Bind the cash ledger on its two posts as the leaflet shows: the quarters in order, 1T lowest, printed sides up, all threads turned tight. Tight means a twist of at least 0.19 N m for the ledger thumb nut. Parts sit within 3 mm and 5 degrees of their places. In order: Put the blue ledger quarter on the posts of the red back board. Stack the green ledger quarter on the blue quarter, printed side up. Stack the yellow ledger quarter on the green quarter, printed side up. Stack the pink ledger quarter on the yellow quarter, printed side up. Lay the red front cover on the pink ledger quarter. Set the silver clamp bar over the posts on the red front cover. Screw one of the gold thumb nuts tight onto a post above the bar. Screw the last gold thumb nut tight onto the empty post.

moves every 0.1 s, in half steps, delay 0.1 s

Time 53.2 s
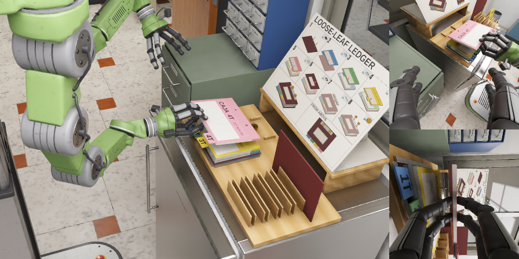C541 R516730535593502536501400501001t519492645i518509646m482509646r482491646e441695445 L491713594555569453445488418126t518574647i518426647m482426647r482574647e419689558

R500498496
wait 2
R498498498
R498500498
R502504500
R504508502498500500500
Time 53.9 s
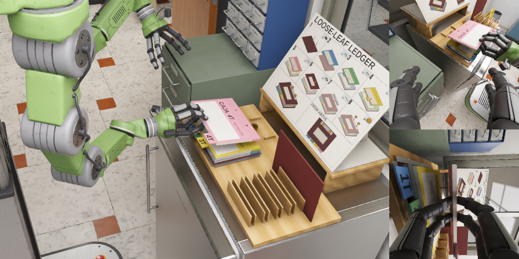C541 R516730535593502536501400501001t519492645i518509646m482509646r482491646e441695446 L491713594555569453445488418126t518574647i518426647m482426647r482574647e419689558

R502510502
R500512500t500522488i499465477r499533479
R498510498500500500500
R498508496498500502500
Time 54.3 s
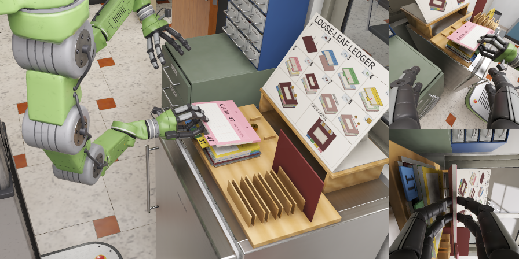C541 R517733536593502536502400502001t519492645i518509646m482509646r482491646e441695447 L491713594555569453445488418126t518574647i518426647m482426647r482574647e419689558

R500504498498500504500
R500498498498500506500
hold
hold
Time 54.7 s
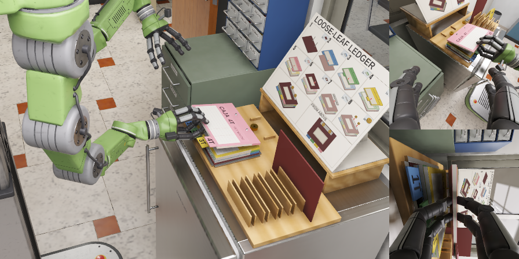C541 R517734536593506536505400504001t519492645i518509646m482509646r482491646e441695447 L491713594555569453445488418126t518574647i518426647m482426647r482574647e419689558

hold
R500498498498500506500t500517491i499472484m499473484r499526485
R502496498494500516500t500506497i500490496m500490496r500510496
R504494498490500524500t500499500i500501500m500501500r500499500
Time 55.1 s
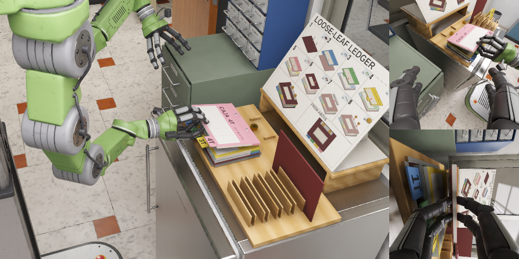C541 R517734536593511536510401505002t519491646i518509646m482509646r482491646e441694445 L491713594555569453445488418126t518574647i518426647m482426647r482574647e419689558

R506496498488500530500t500499500i500501500m500501500
R508498500488500532500t500499500i500502500m500502500r500499500
R508500502486500534500t500498500i500502500m500502500r500499500
R506502500486500536500t500495500i500506500m500507500r500495500
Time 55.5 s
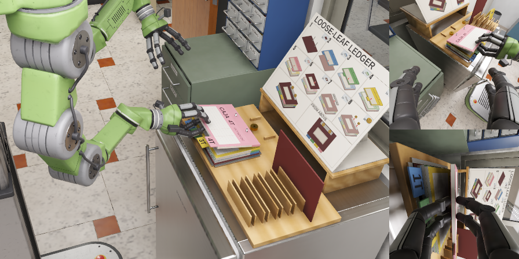C541 R518734536588534534531406514007t519489646i518512647m482511646r482488646e441691444 L491713594555569453445488418126t518574647i518426647m482426647r482574647e419689558

R500504498486500534500t500493500i500506500m500506500r500494500
R488502496488500528500t500493500r500494500
R478500490492500524500t500495500
R468498486494500518500m500501500
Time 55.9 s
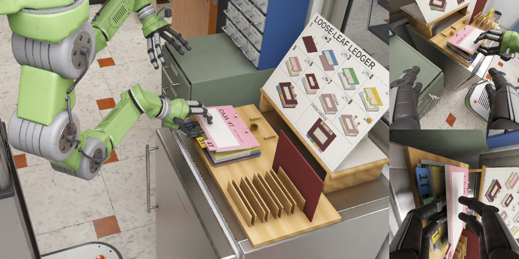C541 R517736536577556530552417522020t519481646i518517647m482517646r482481647e442688445 L491713594555569453445488418126t518574647i518426647m482426647r482574647e419689558

R462496482496500510500t500500501
R464486484498502506500t500503499i500494498m500495498r500506498
R468478486498502506500t500510497i500485494m500486495r500515495
R482482490t500502500i500501500m500501500r500501500
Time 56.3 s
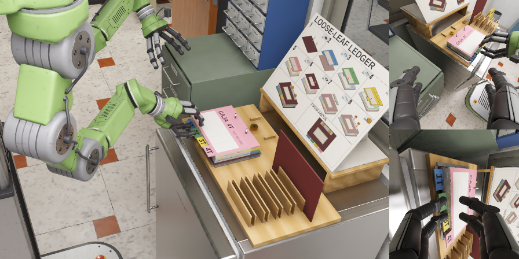C541 R510735533572563529558422524021t519480647i518517647m482516646r482481646e440687442 L491713594555569453445488418126t518574647i518426647m482426647r482574647e419689558

Rt500502500i500498500m500498500r500503500
Rt500497502i500509503m500508503r500493503
hold
R500498498t500500501i500503501m500503501r500498501
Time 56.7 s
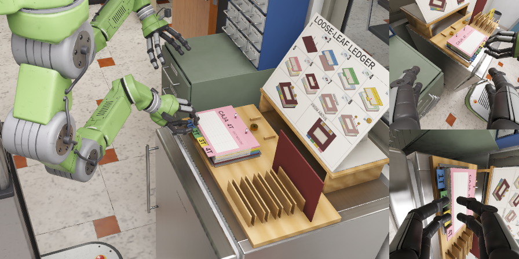C541 R507733532572564528559423524013t519484646i518513645m482513645r482486646e440686441 L491713594555569453445488418126t518574647i518426647m482426647r482574647e419689558

R508488494498500502500
R522478488498500506500
R538464480496500510500
R552452473494500514500
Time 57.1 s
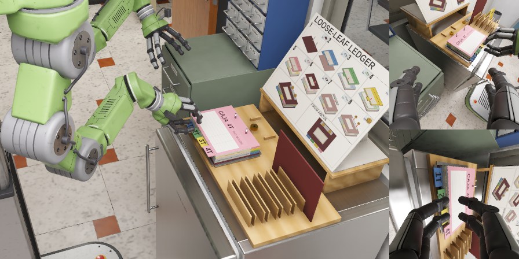C541 R510731531570566527561425525016t519484647i518516646m482516646r482484647e440685441 L491713594555569453445488418126t518574647i518426647m482426647r482574647e419689558

R564444467494500518500
R570438465492502518500
R572436465492502518500
R574438463492502520500
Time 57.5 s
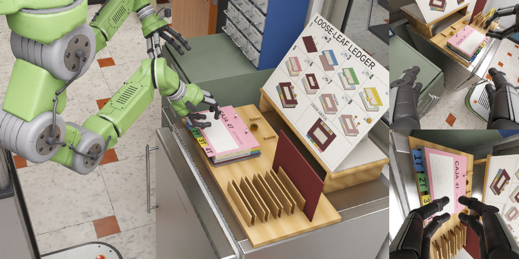C541 R523719525561575524570434528016t519484647i518516646m482516646r482484647e443681445 L491713594555569453445488418126t518574647i518426647m482426647r482574647e419689558

R574442459492502522500
R576448453490500522500
R575456447490500522500
R575462445490502524500
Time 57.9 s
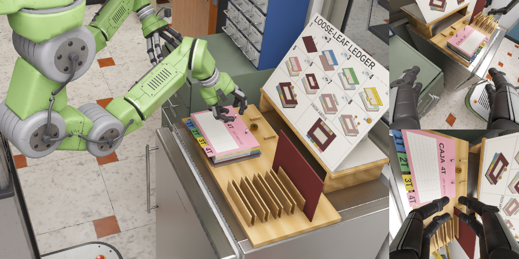C541 R539708516548585519579448531016t519484647i518516646m482516646r482484647e454674454 L491713594555569453445488418126t518574647i518426647m482426647r482574647e419689558

R575470441490502526500
R575476435490500524500
R575484431490500524500e590456513
R573492429488502526500e592452509
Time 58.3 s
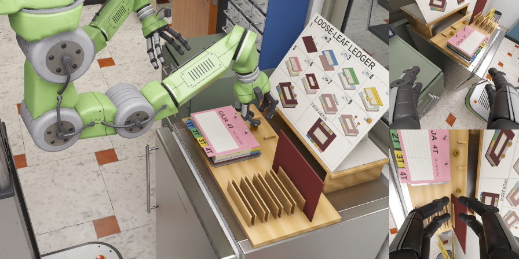C541 R556701503531594513588466534016t519484647i518516646m482516646r482484647e471664459 L491713594555569453445488417126t518574647i518426647m482426647r482574647e419689558

R571498429488502526500e592446503
R567502429490500524500e590446499
R561502433492500520500e586448495
R551502443492500518500e576452495
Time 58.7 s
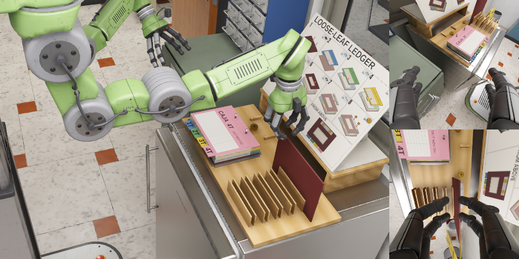C541 R571701488511599505593488536016t519484647i518516646m482516646r482484647e492653459 L491713594555569453445488417126t518574647i518426647m482426647r482574647e419688558

R536500460494500512500
R522500474496500506500
R508498488
R500498496
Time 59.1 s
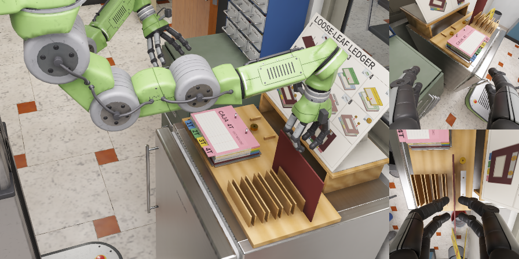C541 R580702478500600500593500536016t519484647i518516646m482516646r482484647e505645458 L491713594555569453445488417126t518574647i518426647m482426647r482574647e419688558

hold
R496498498500500500500
hold
R500502498
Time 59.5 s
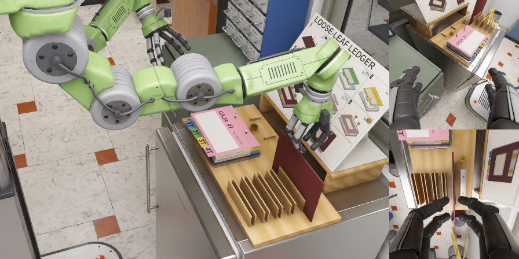C541 R580702478500600500593500536016t519484647i518516646m482516646r482484647e505644458 L491713594555569453445488418126t518574647i518426647m482426647r482574647e419688558

R500516500
R498528500
R496540500
R496546500
